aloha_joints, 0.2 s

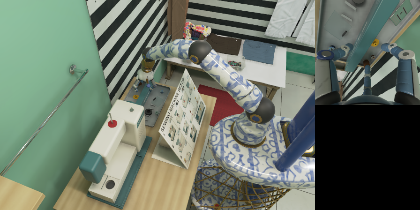R joints 25 55 -9 71 16 45 -28, 608 -298 102, 19 -3 -98, 96 -20 19, 75, tips 0 -46 146, 39 23 147, -39 23 147. Torso joints 582. Base. Camera 391 650 1102, 9 -63 -77, -99 -13 -1
[0.435, 0.957, -0.155, 1.245, 0.271, 0.780, -0.487, 0.53, 0.000, -0.046, 0.146, 0.039, 0.023, 0.147, -0.039, 0.023, 0.147, 0.582, 0.000, 0.000, 0.000]

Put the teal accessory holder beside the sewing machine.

[0.449, 0.993, -0.142, 1.238, 0.276, 0.753, -0.507, 0.53, 0.000, -0.046, 0.146, 0.039, 0.023, 0.147, -0.040, 0.023, 0.147, 0.582, 0.000, 0.000, 0.000]
